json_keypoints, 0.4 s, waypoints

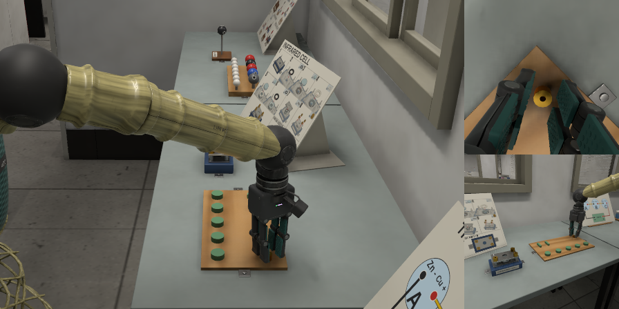R 822 -277 37, 0 0 -100, -89 -45 0, 25. Camera 681 -1275 728, 6 90 -43, 100 -5 2
{"arm": {"points": [822.1, -276.9, 156.8, 842.8, -266.3, 36.8, 802.1, -286.7, 36.7]}}

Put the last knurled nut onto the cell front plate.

{"arm": {"points": [820.9, -277.0, 152.5, 842.4, -266.5, 32.7, 801.7, -286.9, 32.2]}}
